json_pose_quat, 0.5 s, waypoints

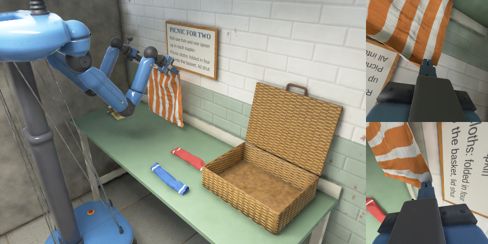R 650 -189 1247, 76 0 -64, 64 0 76, 2. L 652 166 1248, 77 0 -64, -13 98 -17, 2. Base. Camera -394 -1432 1772, 58 67 -47, 74 -67 -3
{"right": {"position": [0.650, -0.189, 1.247], "rotation": [0.299, 0.640, 0.643, 0.298], "gripper": 0.002}, "left": {"position": [0.652, 0.166, 1.248], "rotation": [0.420, -0.097, 0.901, -0.047], "gripper": 0.002}, "base": [0.000, 0.000, 0.000]}

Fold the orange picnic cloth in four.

{"right": {"position": [0.652, -0.159, 1.248], "rotation": [0.298, 0.639, 0.644, 0.296], "gripper": 0.003}, "left": {"position": [0.653, 0.195, 1.248], "rotation": [0.421, -0.096, 0.901, -0.047], "gripper": 0.003}, "base": [0.000, -0.030, 0.000]}
